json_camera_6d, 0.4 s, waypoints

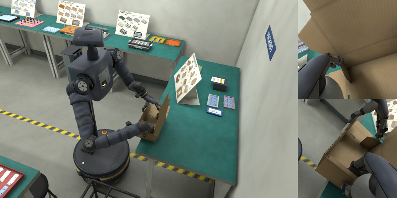R -26 246 1432, -4 77 64, 29 -61 74, 4, tips 16 39 122, 21 58 124, 4 58 124, -12 65 121, -28 59 110. L 25 97 1562, 3 90 43, -99 -4 15, 96, tips 16 22 117, 21 -115 120, 4 -116 120, -13 -116 117, -28 -111 97. Base. Camera 1956, 5 -76 -65
{"right": {"position": [-0.026, 0.246, 1.432], "rotation": [-0.955, -0.217, 0.202, 0.294, -0.606, 0.739], "gripper": 0.004, "thumb": [0.016, 0.039, 0.122], "index": [0.021, 0.058, 0.124], "middle": [0.004, 0.058, 0.124], "ring": [-0.012, 0.065, 0.121], "little": [-0.028, 0.059, 0.110]}, "left": {"position": [0.025, 0.097, 1.562], "rotation": [-0.159, 0.433, -0.887, -0.987, -0.044, 0.155], "gripper": 0.096, "thumb": [0.016, 0.022, 0.117], "index": [0.021, -0.115, 0.120], "middle": [0.004, -0.116, 0.120], "ring": [-0.013, -0.116, 0.117], "little": [-0.028, -0.111, 0.097]}, "base": [0.000, 0.000, 0.000]}

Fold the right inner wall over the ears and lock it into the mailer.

{"right": {"position": [-0.023, 0.244, 1.431], "rotation": [-0.955, -0.220, 0.200, 0.297, -0.727, 0.619], "gripper": 0.000, "thumb": [0.017, 0.063, 0.111], "index": [0.020, 0.042, 0.118], "middle": [0.005, 0.051, 0.121], "ring": [-0.012, 0.062, 0.120], "little": [-0.028, 0.057, 0.109]}, "left": {"position": [0.026, 0.101, 1.567], "rotation": [-0.164, 0.432, -0.887, -0.987, -0.068, 0.149], "gripper": 0.096, "thumb": [0.016, 0.021, 0.118], "index": [0.022, -0.119, 0.118], "middle": [0.003, -0.113, 0.123], "ring": [-0.012, -0.115, 0.117], "little": [-0.028, -0.113, 0.096]}, "base": [0.000, 0.000, 0.001]}
